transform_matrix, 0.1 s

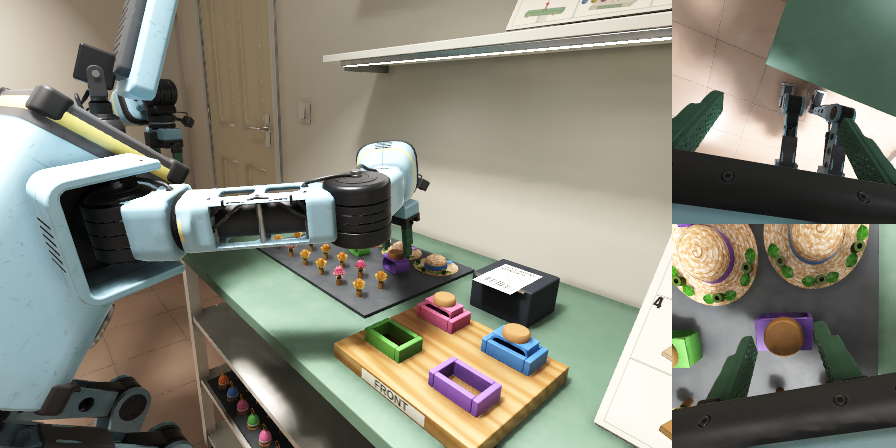R 628 -356 69, 18 -2 -98, -11 -99 0, 55. L 366 215 205, 0 0 -100, 0 -100 0, 110. Base. Camera -104 -849 407, 69 65 -31, 68 -73 0
right matrix: 0.977 -0.113 0.179 0.628 -0.111 -0.994 -0.022 -0.356 0.180 0.001 -0.984 0.069; gripper: 0.055
left matrix: 1.000 0.000 0.000 0.366 0.000 -1.000 -0.001 0.215 0.000 0.001 -1.000 0.205; gripper: 0.110
base: 0.000 0.000 0.000

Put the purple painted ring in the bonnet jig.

right matrix: 0.977 -0.113 0.178 0.628 -0.111 -0.994 -0.022 -0.356 0.180 0.001 -0.984 0.060
